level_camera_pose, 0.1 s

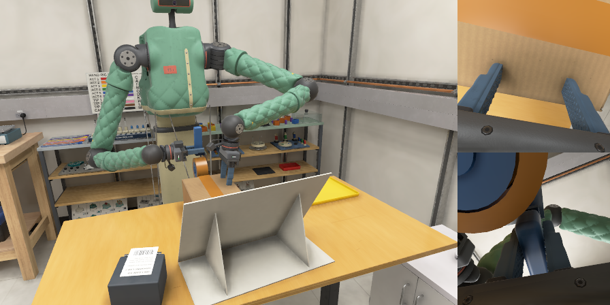R -135 365 1232, 95 0 31, -31 -12 94, 22. L -25 442 1070, -15 99 -5, -31 0 95, 70. Base. Camera 570, -1 30 95, 100 3 0
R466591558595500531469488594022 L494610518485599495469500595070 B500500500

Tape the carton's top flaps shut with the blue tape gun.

R468595552595501531471467590000 L494612518485599495469500595070
